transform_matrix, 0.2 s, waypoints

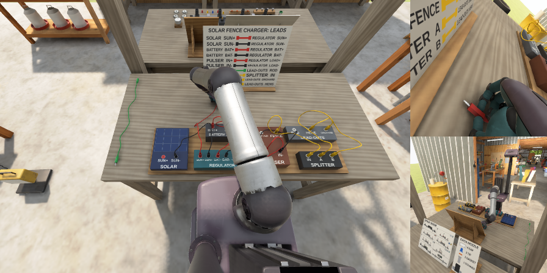R 654 77 844, 0 0 -100, -16 -99 0, 2, tips 17 34 105, 20 58 106, 7 44 73, -10 40 64, -21 39 58. Base. Head 0 62. Camera 8 155 1642, 47 0 -88, 0 -100 0
matrix: 0.987 -0.162 -0.001 0.654 -0.162 -0.987 0.004 0.077 -0.002 -0.004 -1.000 0.844; gripper: 0.002; thumb: 0.017 0.034 0.105; index: 0.020 0.058 0.106; middle: 0.007 0.044 0.073; ring: -0.010 0.040 0.064; little: -0.021 0.039 0.058
base: 0.000 0.000 0.000
head: -0.001 1.081

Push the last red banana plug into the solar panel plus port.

matrix: 0.987 -0.159 -0.001 0.654 -0.159 -0.987 0.006 0.077 -0.002 -0.005 -1.000 0.849; gripper: 0.000; thumb: 0.021 0.056 0.092; index: 0.023 0.038 0.093; middle: 0.007 0.044 0.070; ring: -0.010 0.040 0.062; little: -0.020 0.039 0.056
